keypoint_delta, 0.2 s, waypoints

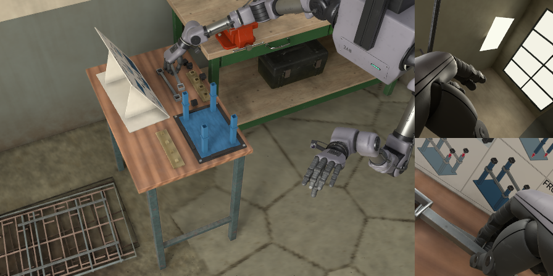R -143 1508 1680, 0 100 0, -92 0 -40, 6, tips 16 35 125, 21 56 125, 5 55 125, -11 40 61, -26 33 60. L 293 1089 743, -42 43 -80, 32 90 31, 96, tips 15 12 123, 26 -105 124, 5 -106 125, -16 -106 122, -40 -102 103. Base. Camera 1569, 1 76 65, 100 -1 0

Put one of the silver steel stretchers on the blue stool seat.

R498498500495500499506500503t505534483i499483493m500484491r500500500l500500500 L499500500500500501500500501 B512479500
